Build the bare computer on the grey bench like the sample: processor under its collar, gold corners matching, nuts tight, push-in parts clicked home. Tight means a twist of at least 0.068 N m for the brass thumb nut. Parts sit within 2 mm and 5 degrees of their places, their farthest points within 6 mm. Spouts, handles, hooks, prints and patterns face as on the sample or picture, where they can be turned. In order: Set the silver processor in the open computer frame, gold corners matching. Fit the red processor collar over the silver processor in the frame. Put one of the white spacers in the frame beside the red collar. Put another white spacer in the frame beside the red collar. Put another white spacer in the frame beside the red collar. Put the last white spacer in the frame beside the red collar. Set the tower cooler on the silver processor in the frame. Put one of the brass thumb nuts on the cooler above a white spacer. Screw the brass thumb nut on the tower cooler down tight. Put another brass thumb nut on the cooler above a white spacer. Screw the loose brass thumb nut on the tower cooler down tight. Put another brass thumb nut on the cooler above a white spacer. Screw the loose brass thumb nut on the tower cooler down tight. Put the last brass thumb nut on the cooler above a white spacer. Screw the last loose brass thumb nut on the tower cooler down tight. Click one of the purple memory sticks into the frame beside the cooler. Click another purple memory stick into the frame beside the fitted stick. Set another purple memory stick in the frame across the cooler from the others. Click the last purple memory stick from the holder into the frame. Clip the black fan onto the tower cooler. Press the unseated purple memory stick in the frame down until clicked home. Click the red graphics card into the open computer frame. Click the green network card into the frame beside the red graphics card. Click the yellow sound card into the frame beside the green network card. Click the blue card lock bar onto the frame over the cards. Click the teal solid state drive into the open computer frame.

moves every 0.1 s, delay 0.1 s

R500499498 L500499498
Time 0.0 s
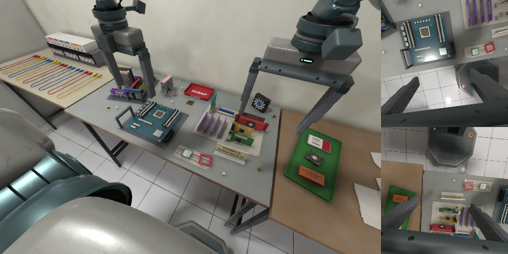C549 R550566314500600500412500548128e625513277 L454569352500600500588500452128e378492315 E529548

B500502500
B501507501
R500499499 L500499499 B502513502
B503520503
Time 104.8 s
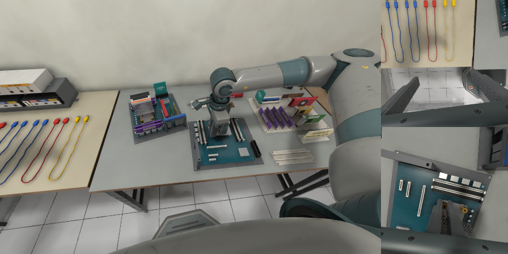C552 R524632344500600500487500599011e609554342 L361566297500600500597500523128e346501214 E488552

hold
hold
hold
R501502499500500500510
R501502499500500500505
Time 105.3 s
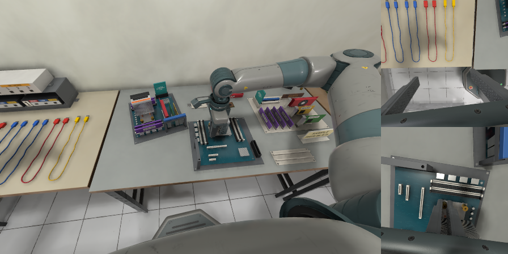C552 R524632344500600500490500599011e609555342 L361566297500600500597500523128e346501214 E488552

hold
hold
R503498498
R506498497
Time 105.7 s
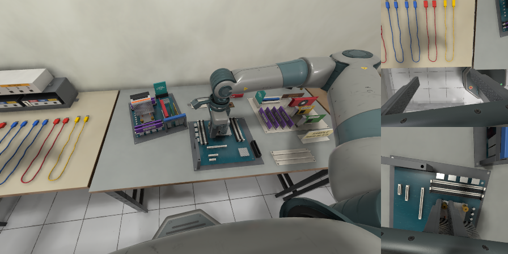C552 R525633344500600500490500599016e609555341 L361566297500600500597500523128e346501214 E488552

R509499500
R509499505
R501500506e498497501
R487499504
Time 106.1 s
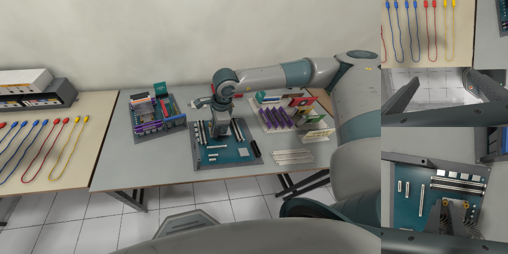C552 R527633345500600500490500599017e611555340 L361566297500600500597500523128e346501214 E488552

R481499498
R484499493
R498499491
R514499493
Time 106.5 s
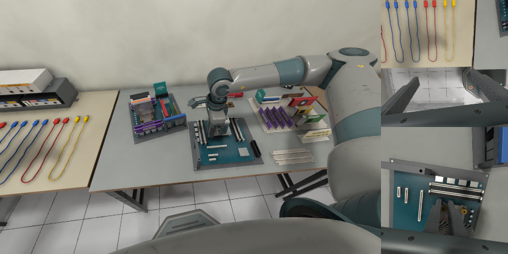C552 R522633343500600500490500599016e607554343 L361566297500600500597500523128e346501214 E488552

R521499499
R518500506
R504500507
R487500505
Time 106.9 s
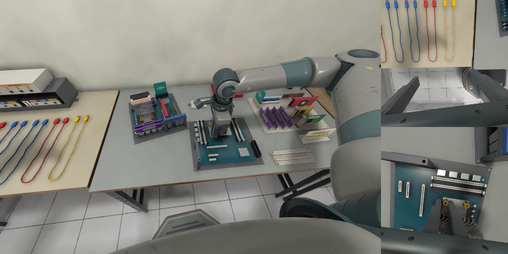C552 R527633344500600500490500599016e611554340 L361566297500600500597500523128e346501214 E488552

R480499499
R484499493
R498499492
R515499493e512498493
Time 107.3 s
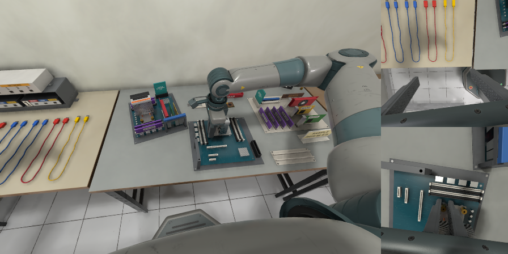C552 R522633343500600500490500599016e607555343 L361566297500600500597500523128e346501214 E488552

R521499499e519496490
R517499505
R504499507
R487499505
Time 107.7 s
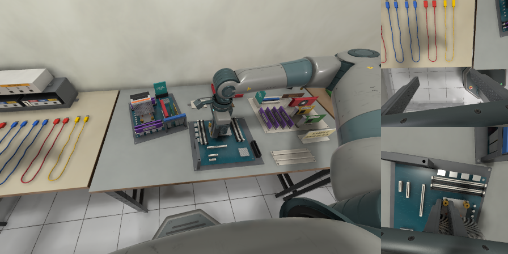C552 R527633344500600500490500599016e611554340 L361566297500600500597500523128e346501214 E488552

R480500500
R484500493
R498499492
R515499493
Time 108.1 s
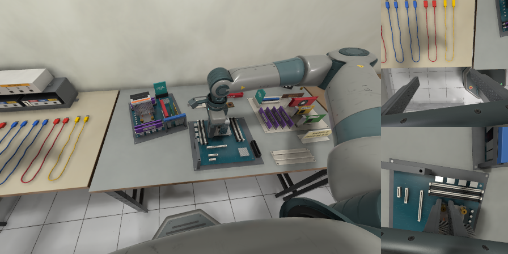C552 R522633343500600500490500599016e607554343 L361566297500600500597500523128e346501214 E488552

R521499499
R517499505
R504500507
R487500505
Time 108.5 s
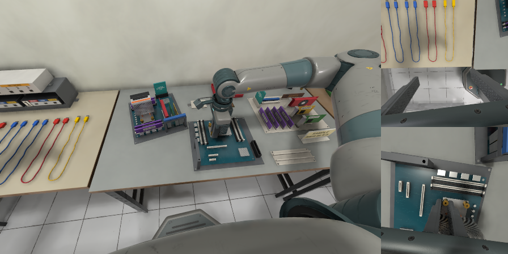C552 R527633344500600500490500599016e611554340 L361566297500600500597500523128e346501214 E488552

R481500499
R484499493
R498499492e496496502
R515499493e513497493 Le500499501
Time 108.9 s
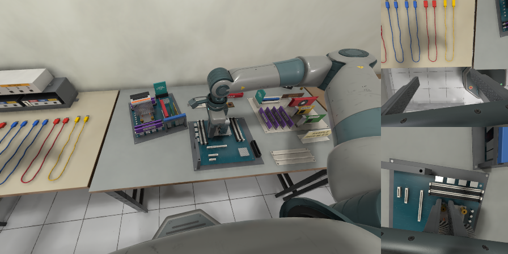C552 R522632343500600500490500599016e607554343 L361566297500600500597500523128e346501214 E488552

R521499499e518497490
R517499506
R504500507
R487500506
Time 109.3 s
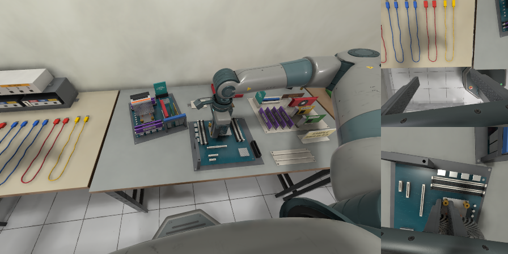C552 R527633344500600500490500599016e611554340 L361566297500600500597500523128e345501214 E488552

R480500499
R484499493
R498499492
R514499493
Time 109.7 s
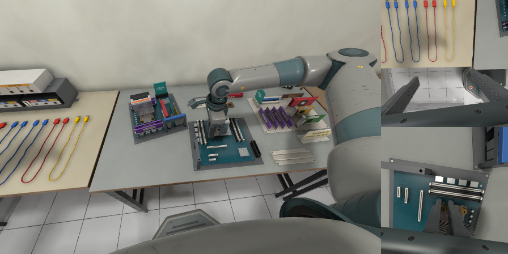C552 R522633343500600500490500599016e607555343 L361567297500600500597500523128e346501214 E488552

R521499499
R517499505
R504499507
R487499505
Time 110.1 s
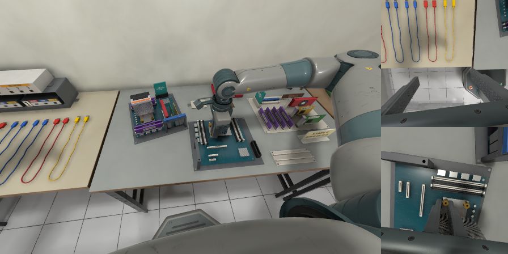C552 R527633344500600500490500599016e611555340 L361566297500600500597500523128e346501214 E488552

R480500500
R484499493
R498499492e498499501
R515499493e513497493
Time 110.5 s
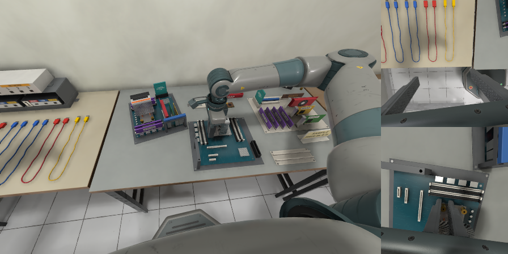C552 R522633343500600500490500599016e607555343 L361567297500600500597500523128e346501214 E488552

R522499499e518495490
R518500505e515498492
R504499507
R487499506
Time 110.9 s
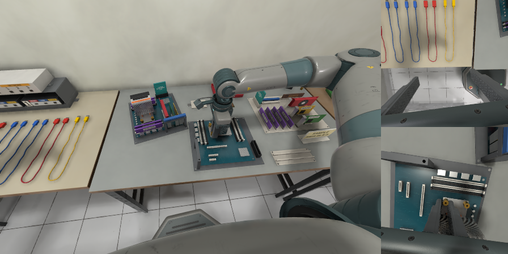C552 R527633344500600500490500599016e611554340 L361566297500600500597500523128e346501214 E488552

R480499500
R484499493
R498499491
R514500493
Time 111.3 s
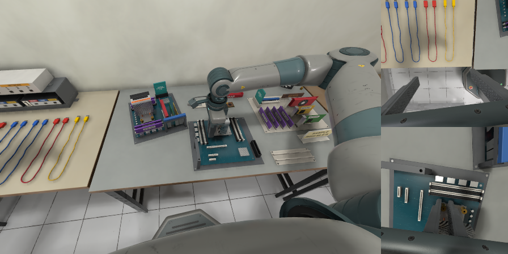C552 R522632343500600500490500599016e607554343 L361566297500600500597500523128e346501214 E488552

R521500499
R517500506
R504499507
R487499505
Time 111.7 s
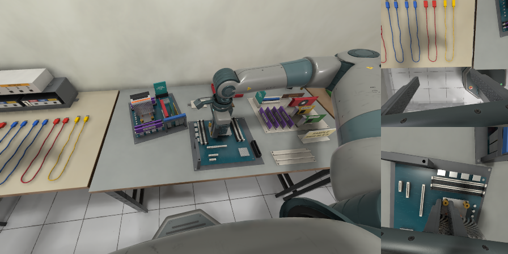C552 R527632344500600500490500599016e611554340 L361566297500600500597500523128e346501214 E488552

R480499499
R484499493
R498499492
R515500493e513496493
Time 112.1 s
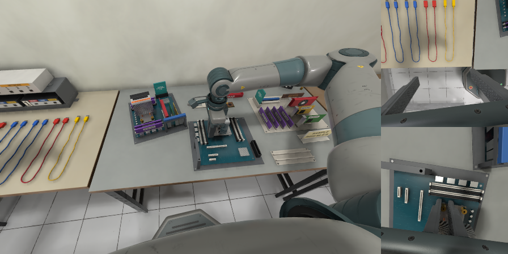C552 R522632343500600500490500599016e607555343 L361566297500600500597500523128e346501214 E488552

R521500499e519496490
R515500506
R504499506
R495499502
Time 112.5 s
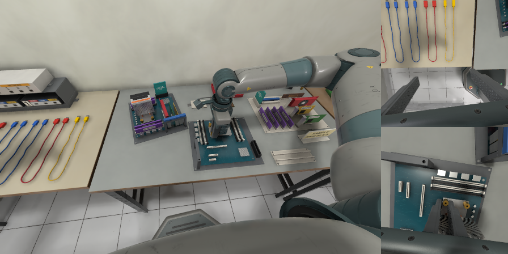C552 R526633344500600500490500599016e611554341 L361566297500600500597500523128e346501214 E488552

R493499498
hold
hold
R500499498
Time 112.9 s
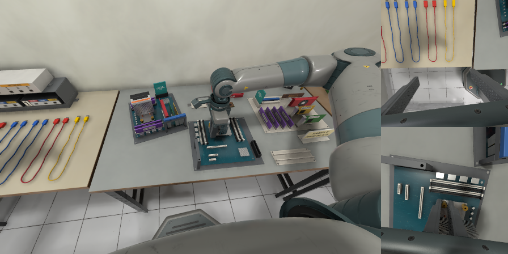C552 R525633344500600500490500599016e609554341 L361566297500600500597500523128e346501214 E488552

hold
hold
R504500498
R507500498
R509500501
